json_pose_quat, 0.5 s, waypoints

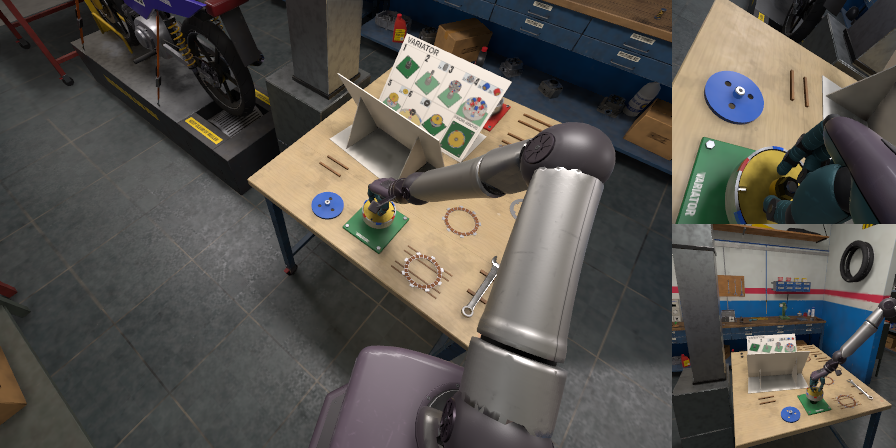R 577 256 109, 0 0 -100, 65 76 0, 12, tips 15 28 125, 15 66 126, 7 43 74, -10 40 66, -21 39 60. Base. Camera 8 180 913, 50 18 -85, 34 -94 0
{"arm": {"position": [0.577, 0.256, 0.109], "rotation": [0.001, -0.344, -0.939, 0.001], "gripper": 0.012, "thumb": [0.015, 0.028, 0.125], "index": [0.015, 0.066, 0.126], "middle": [0.007, 0.043, 0.074], "ring": [-0.010, 0.040, 0.066], "little": [-0.021, 0.039, 0.060]}, "base": [0.000, 0.000, 0.000]}

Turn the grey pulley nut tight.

{"arm": {"position": [0.602, 0.253, 0.108], "rotation": [0.002, -0.345, -0.939, 0.001], "gripper": 0.011, "thumb": [0.015, 0.029, 0.125], "index": [0.015, 0.064, 0.125], "middle": [0.006, 0.043, 0.074]}}
